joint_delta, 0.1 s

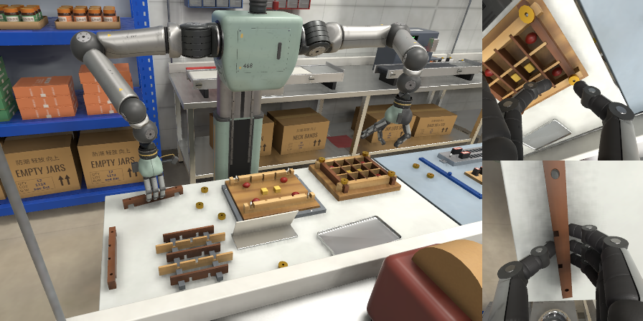R joints 90 95 -126 125 -55 -21 103, 290 -435 29, 8 2 -100, 98 17 8, 12, tips 0 -16 144, 23 14 146, 0 14 147, -23 14 147. L joints 132 85 -138 119 -83 0 -6, 378 454 172, 0 0 -100, 62 78 0, 28, tips 0 24 145, 23 -101 131, 0 -22 147, -23 -103 129. Torso joints 782. Base. Camera 1252 -458 713, -81 29 -50, 31 95 4

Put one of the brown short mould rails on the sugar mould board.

R506512517513474504508488t500520490i500490496m500490496r500489495 L500501500500500500500499t500500500i500497497m500501500r500499500 B500500500
